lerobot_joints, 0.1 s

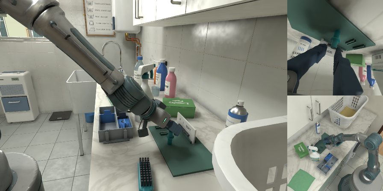R joints -14 17 119 92 21 -113, 602 231 76, 55 50 -67, -68 74 -1, 25. Torso joints 83. Base. Camera 561 -306 395, -11 93 -35, 99 13 2
{"j1.pos": -13.7, "j2.pos": 17.1, "j3.pos": 119.1, "j4.pos": 92.2, "j5.pos": 20.9, "j6.pos": -112.7, "grip.pos": 28, "t1.pos": 83.2, "forward.pos": 0.0, "left.pos": 0.0, "turn_left.pos": 0.0}

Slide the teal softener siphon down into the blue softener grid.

{"j1.pos": -13.7, "j2.pos": 17.8, "j3.pos": 119.5, "j4.pos": 95.0, "j5.pos": 21.0, "j6.pos": -115.7, "grip.pos": 28, "t1.pos": 83.2, "forward.pos": 0.0, "left.pos": -0.1, "turn_left.pos": 0.0}
